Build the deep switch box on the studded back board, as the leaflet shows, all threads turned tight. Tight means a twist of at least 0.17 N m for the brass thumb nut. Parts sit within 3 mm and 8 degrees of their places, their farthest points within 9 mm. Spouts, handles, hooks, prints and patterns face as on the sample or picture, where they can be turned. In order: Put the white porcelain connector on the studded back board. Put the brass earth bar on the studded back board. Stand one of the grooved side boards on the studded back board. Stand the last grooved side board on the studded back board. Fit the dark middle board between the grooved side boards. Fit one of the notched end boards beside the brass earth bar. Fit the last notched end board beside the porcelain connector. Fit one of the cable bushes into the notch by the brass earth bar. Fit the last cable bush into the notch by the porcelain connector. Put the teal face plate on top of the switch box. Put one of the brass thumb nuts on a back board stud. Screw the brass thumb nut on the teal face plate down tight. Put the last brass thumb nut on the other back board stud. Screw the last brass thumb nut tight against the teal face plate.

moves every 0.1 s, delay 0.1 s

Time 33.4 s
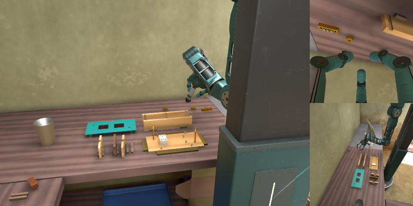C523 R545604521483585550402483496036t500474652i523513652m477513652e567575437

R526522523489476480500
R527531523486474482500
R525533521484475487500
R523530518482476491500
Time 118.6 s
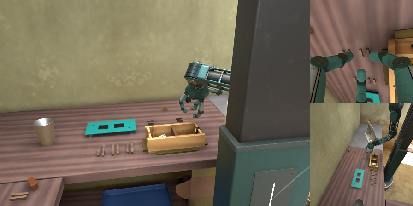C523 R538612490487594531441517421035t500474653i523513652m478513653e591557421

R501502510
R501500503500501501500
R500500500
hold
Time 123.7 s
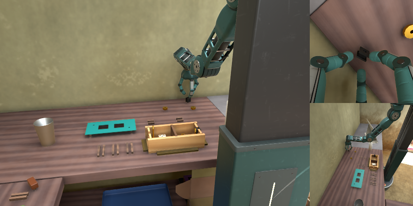C523 R546621566498600508420503440036t500474653i523513652m478513653e552562488

R500514500500501500500t500506500i496498500m505497500
R500510500
Rt500506500i496498500m505497500
Rt500506500i496498500m505497500
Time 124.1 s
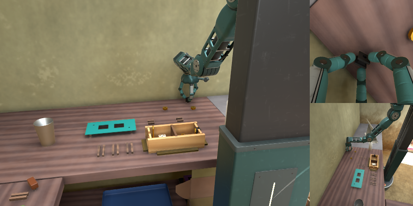C523 R546627566498600508419503441027t500479653i520511652m481511653e551561489

Rt500506500i496498500m505497500
Rt500506500i496498500m505497500
Rt500502499i498499499m503498498
Rt500507496i491495495m510494494
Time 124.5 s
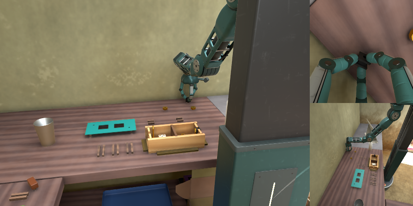C523 R546627566498600508419503441018t500484653i517510653m485509654e551561489

Rt500512493i484491491m516491490
Rt500515492i481489489m520489488
hold
hold
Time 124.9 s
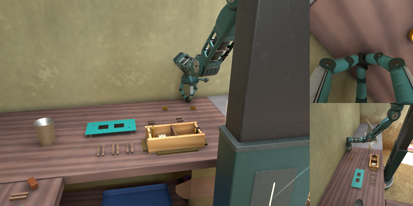C523 R546627566498600508419503441014t500487652i515509652m487508652e551561489

R500497500
R500493500
R500488500
R500485500
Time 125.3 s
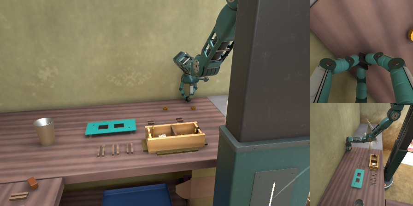C523 R546626566498600508419503441014t500487651i515509652m487508652e551561488

R500487500
R500491499
R500495500
hold
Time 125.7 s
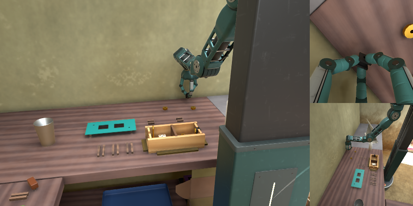C523 R546621566498600508419503441014t500487651i515509652m487508652e552562488

hold
hold
R495493494506498502500
R488484486512496504500
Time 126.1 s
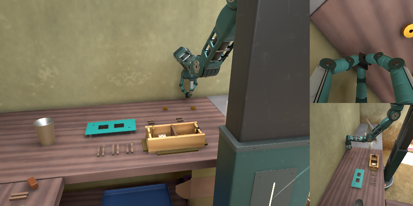C523 R545620566498600508419503441014t500487651i515509652m487508652e552562488

R478473473515493506500
R471465465516490506500t500512494i481490489m519490488
R466466458516488506500i481490489m520490488
R463472453516487506500i481490489m520490488
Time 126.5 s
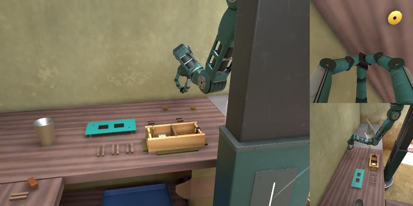C523 R535608555488595530426511434014t500487651i515509652m487508652e554572471

R463483450514486506500i481490489m520491488
R464493448513486505500i481490489m520491488
R466499447510486504500i481491489m520491488
R468501446508486503500i481491489m520491488
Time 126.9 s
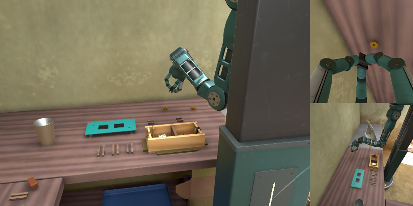C523 R520601534474586544439521424014t500487651i515509652m487508652e559579448

R471501447506486502500i481491489m520491488
R473501447504486501500i481491489m520491488
R475501447502486499500i481491489m520491488
R476501447500486498500i481491489m520491488
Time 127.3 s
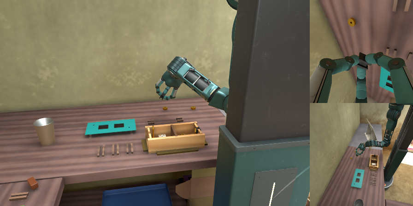C523 R508601512463581545455527415014t500487651i515509652m487508652e570581434

R478500446497486496500i481491489m520491488
R480500447495486494500i481491489m520491488
R482500447494486492500i481491489m520491488
R484500448493486490500i481491489m520491488
